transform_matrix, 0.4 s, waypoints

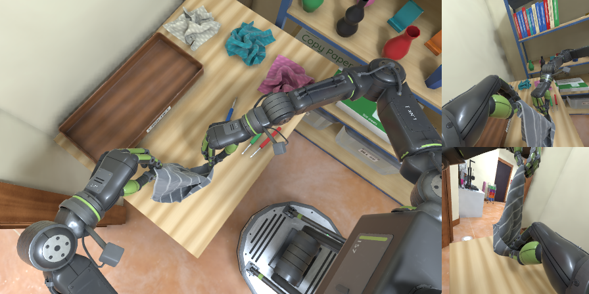R 486 -27 148, 1 54 -84, 72 58 38, 0, tips 14 40 125, 20 50 125, 4 47 126, -13 47 122, -28 49 109. L 542 86 340, -22 -47 -86, -35 86 -37, 0, tips 15 -43 123, 20 -55 125, 5 -49 124, -13 -47 122, -28 -50 109. Base. Camera 375 97 933, 14 -21 -97, -81 -59 1
right matrix: -0.695 0.719 0.010 0.486 0.609 0.580 0.541 -0.027 0.383 0.382 -0.841 0.148; gripper: 0.000; thumb: 0.014 0.040 0.125; index: 0.020 0.050 0.125; middle: 0.004 0.047 0.126; ring: -0.013 0.047 0.122; little: -0.028 0.049 0.109
left matrix: -0.909 -0.355 -0.220 0.542 -0.222 0.857 -0.465 0.086 0.353 -0.374 -0.858 0.340; gripper: 0.000; thumb: 0.015 -0.043 0.123; index: 0.020 -0.055 0.125; middle: 0.005 -0.049 0.124; ring: -0.013 -0.047 0.122; little: -0.028 -0.050 0.109
base: 0.000 0.000 0.000

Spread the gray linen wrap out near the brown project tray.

right matrix: -0.687 0.726 0.006 0.479 0.609 0.572 0.550 -0.050 0.396 0.382 -0.835 0.142; gripper: 0.001; thumb: 0.017 0.058 0.119; index: 0.020 0.040 0.122; middle: 0.005 0.042 0.123
left matrix: -0.908 -0.358 -0.217 0.543 -0.226 0.856 -0.465 0.086 0.352 -0.373 -0.858 0.340; thumb: 0.016 -0.054 0.120; index: 0.020 -0.048 0.123; middle: 0.004 -0.047 0.123; ring: -0.013 -0.048 0.122
base: 0.000 -0.001 0.000
